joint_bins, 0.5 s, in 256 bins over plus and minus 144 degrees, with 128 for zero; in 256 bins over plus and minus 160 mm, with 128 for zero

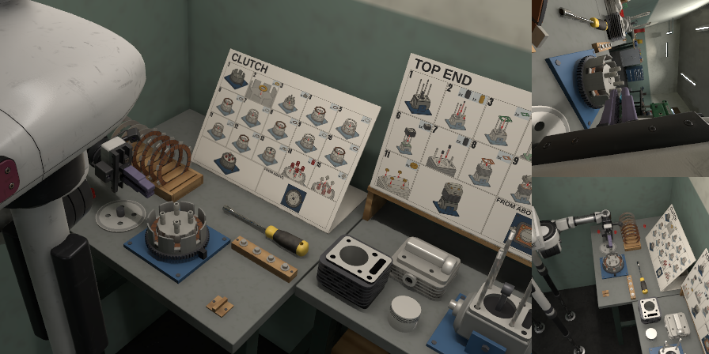R joints -95 61 96 103 -141 -92 -1, 566 77 905, -19 -97 -18, -3 -17 98, 7. Torso joints 651. Base. Camera -182 -522 1643, 74 33 -59, 45 -89 6

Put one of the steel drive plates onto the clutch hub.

131 132 125 127 131 128 127 43 128 128 128 128
